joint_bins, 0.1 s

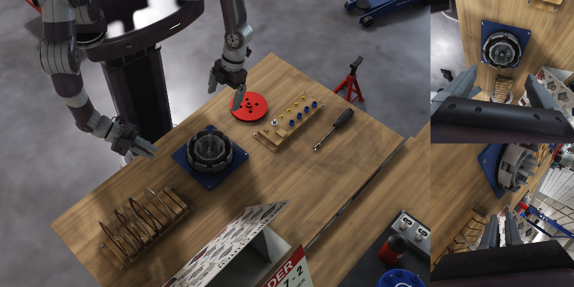R joints 34 40 77 71 -71 -61 44, 388 -186 981, 63 57 -52, -9 72 68, 15. L joints -9 20 39 95 37 25 -104, 425 73 1110, 5 -27 -96, 98 19 0, 94. Torso joints 929. Base. Camera 1175 -439 2173, -48 30 -82, 56 83 -2

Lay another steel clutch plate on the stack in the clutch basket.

124 117 133 127 145 137 107 41 128 128 128 128 128 128 128 254 128 128 128 128
